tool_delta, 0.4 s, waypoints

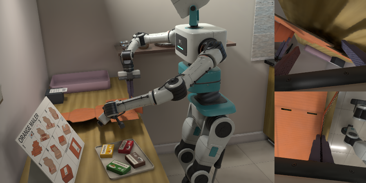R -70 676 1742, 4 98 -18, 99 -1 17, 2. L -178 674 1498, -14 50 86, -73 53 -43, 125. Base. Camera 1554, -2 34 94, 100 5 0

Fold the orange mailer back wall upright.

R500500500500499500498 L484487555500500500500 B500500500
